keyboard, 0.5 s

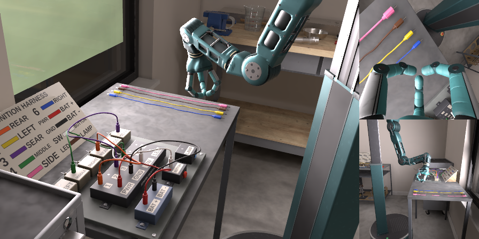R 121 510 1173, 26 94 -23, -3 -23 -97, 14, tips 0 -15 136, 13 8 136, -14 8 137. Base. Camera 1397, 3 46 89, 100 -6 0

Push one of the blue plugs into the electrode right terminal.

> d11 f20 w16 k1 q9 l9 x1
